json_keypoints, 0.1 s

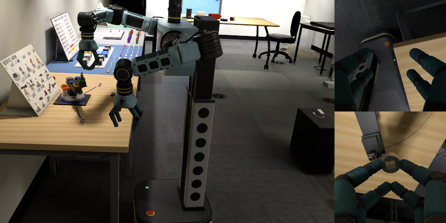R 454 26 240, -2 7 -100, -98 -18 1, 22, tips 19 -18 131, 19 20 131, -19 7 127, -19 -5 127. L 282 441 135, -6 -17 -98, 94 -35 0, 54, tips 19 35 131, 19 -35 131, -19 -35 131, -19 35 131. Base. Camera 314 1659 674, -14 -92 -37, -99 13 6
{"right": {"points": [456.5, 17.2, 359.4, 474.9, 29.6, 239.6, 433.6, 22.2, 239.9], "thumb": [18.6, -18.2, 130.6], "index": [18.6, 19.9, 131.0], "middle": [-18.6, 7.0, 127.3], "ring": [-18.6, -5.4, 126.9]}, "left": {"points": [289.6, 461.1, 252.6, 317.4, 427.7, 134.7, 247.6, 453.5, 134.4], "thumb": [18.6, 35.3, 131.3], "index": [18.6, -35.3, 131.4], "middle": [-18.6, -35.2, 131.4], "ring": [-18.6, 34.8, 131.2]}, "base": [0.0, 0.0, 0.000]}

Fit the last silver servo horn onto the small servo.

{"right": {"points": [456.6, 18.8, 360.6, 468.1, 30.8, 241.0, 441.4, 25.7, 241.0], "thumb": [18.6, -8.3, 127.4], "index": [18.6, 2.0, 124.7], "middle": [-18.6, 2.0, 124.9], "ring": [-18.6, 0.3, 124.1]}, "left": {"points": [289.7, 460.7, 252.7, 317.4, 427.3, 134.9, 247.7, 453.0, 134.6], "thumb": [18.6, 34.6, 131.5], "index": [18.6, -35.3, 131.5], "middle": [-18.6, -35.3, 131.5], "ring": [-18.6, 35.1, 131.2]}, "base": [0.1, -0.2, 0.000]}
